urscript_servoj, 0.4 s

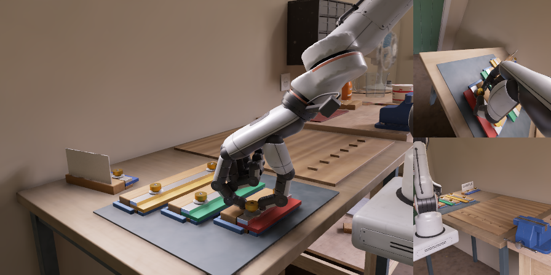R joints -67 -11 139 -58 35 67, 308 378 35, 0 0 -100, 87 49 0, 6, tips 26 46 155, 25 84 157, 9 63 92, -14 60 83, -31 58 75. Torso joints 435. Camera -38 858 317, 67 -71 -24, -73 -68 -4
servoj([-1.1711, -0.1950, 2.4304, -1.0131, 0.6028, 1.1754])
rq_move(243)
set_thumb([0.026, 0.046, 0.155])
set_index([0.025, 0.084, 0.157])
set_middle([0.009, 0.063, 0.092])
set_ring([-0.014, 0.060, 0.083])
set_little([-0.031, 0.058, 0.075])
set_torso([0.435])

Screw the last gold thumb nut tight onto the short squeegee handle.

servoj([-1.1839, -0.1809, 2.4169, -1.0156, 0.6212, 1.1735])
rq_move(246)
set_index([0.025, 0.083, 0.157])
